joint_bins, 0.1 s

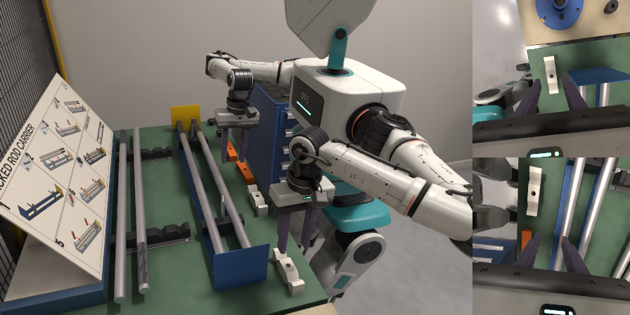R joints 93 26 -81 122 -87 98 3, 343 -64 127, 7 0 -100, 100 5 7, 48. L joints 102 86 -90 139 99 -97 -32, 284 319 117, 0 0 -100, 100 8 1, 48. Torso joints 354. Base. Camera 544 814 670, -20 -83 -51, -97 23 2

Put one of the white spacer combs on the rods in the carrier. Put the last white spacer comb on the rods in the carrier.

125 115 124 125 125 125 138 97 123 127 125 129 122 133 130 95 128 128 128 128
